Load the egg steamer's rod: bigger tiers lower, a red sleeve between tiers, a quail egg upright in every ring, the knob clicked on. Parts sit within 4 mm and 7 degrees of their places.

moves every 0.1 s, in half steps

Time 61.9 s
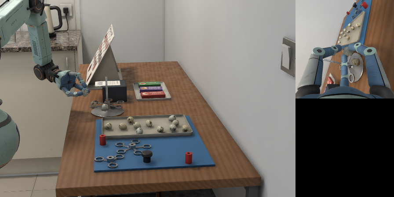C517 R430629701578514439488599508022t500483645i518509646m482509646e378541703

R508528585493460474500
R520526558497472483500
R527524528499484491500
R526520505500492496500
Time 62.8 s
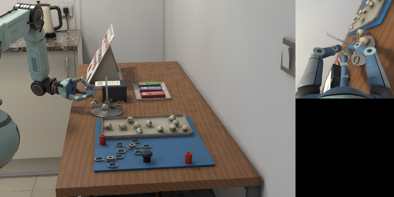C517 R435635715591499459502600503022t500483645i518509646m482509646e376556708

hold
hold
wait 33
R504510510
R508518516
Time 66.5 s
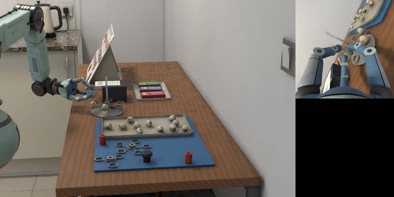C517 R436637716591499459502600503022t500483645i518509646m482509646e376557708

R508524516
R507524515498500501500
R504520510
R502518503
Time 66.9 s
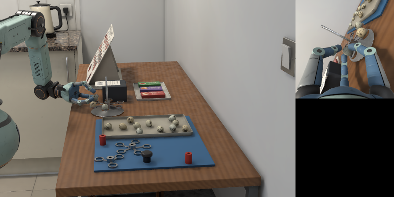C517 R437641719591499459502600502022t500483645i518509646m482509646e377563708

R501516502
R500514500
R500508500
Rm504499499
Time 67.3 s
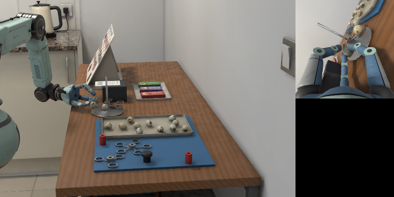C517 R437644719591499459502600502022t500483645i518509646m482509646e377566709

Rt500497500i498501499m501501499
Rt500492501i503504500m496503500
Rt500489501i507506500m493505500
Rm493505500
